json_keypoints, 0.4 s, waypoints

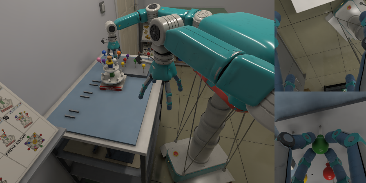R 531 -520 953, 0 0 -100, -100 -7 0, 24, tips 0 -19 123, 19 0 123, 0 19 124, -19 0 124. L 430 128 1125, 0 0 -100, 0 -100 0, 126, tips 0 73 123, 73 0 123, 0 -73 123, -73 0 123. Base. Camera 593 505 1473, -16 -75 -64, -97 24 -4
{"right": {"points": [530.7, -520.0, 1073.2, 552.5, -518.6, 953.2, 508.8, -521.8, 953.2], "thumb": [0.0, -18.6, 123.2], "index": [18.8, 0.0, 123.1], "middle": [0.0, 18.7, 124.0], "ring": [-18.5, 0.0, 123.9]}, "left": {"points": [429.7, 127.8, 1244.5, 429.7, 54.7, 1124.5, 429.6, 200.8, 1124.5], "thumb": [0.0, 72.7, 123.1], "index": [72.8, 0.0, 123.1], "middle": [0.0, -72.8, 123.1], "ring": [-72.8, 0.0, 123.1]}, "base": [0.0, 0.0, 0.000]}

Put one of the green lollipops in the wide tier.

{"right": {"points": [531.4, -520.8, 1111.9, 552.3, -519.5, 991.9, 510.6, -522.6, 991.9], "thumb": [0.0, -17.8, 122.8], "index": [17.8, 0.0, 122.6], "middle": [0.0, 17.7, 123.0], "ring": [-17.5, 0.0, 123.0]}}
